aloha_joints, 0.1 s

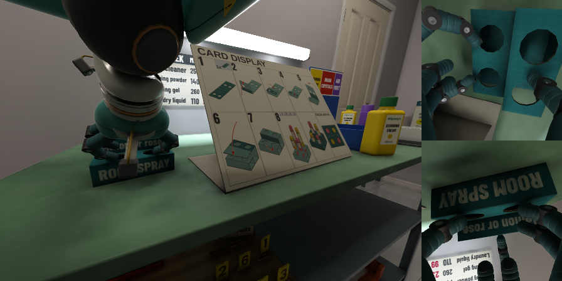R joints 139 14 -103 110 -144 55 -151, 403 252 56, 53 59 -61, -67 73 12, 58, tips 0 -38 136, 12 38 138, -12 38 138. L joints 125 93 -94 114 -64 83 94, 430 282 102, -11 -13 -99, 64 75 -17, 90, tips 0 53 145, 12 -54 147, -12 -54 147. Torso joints 394. Base. Head 17 11. Camera 185 27 134, 94 29 -20, 30 -96 0
[2.183, 1.614, -1.638, 1.986, -1.115, 1.446, 1.644, 0.72, 0.000, 0.053, 0.145, 0.012, -0.054, 0.147, -0.012, -0.054, 0.147, 2.425, 0.242, -1.806, 1.919, -2.510, 0.955, -2.629, 0.46, 0.000, -0.038, 0.136, 0.012, 0.038, 0.138, -0.012, 0.038, 0.138, 0.394, 0.000, 0.000, 0.000, 0.300, 0.200]

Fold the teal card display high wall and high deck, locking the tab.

[2.159, 1.609, -1.646, 1.986, -1.086, 1.422, 1.628, 0.60, 0.000, 0.038, 0.146, 0.012, -0.055, 0.147, -0.012, -0.055, 0.147, 2.410, 0.236, -1.814, 1.909, -2.513, 0.941, -2.628, 0.51, 0.000, -0.042, 0.137, 0.012, 0.041, 0.139, -0.012, 0.038, 0.138, 0.393, 0.000, 0.000, 0.000, 0.299, 0.200]
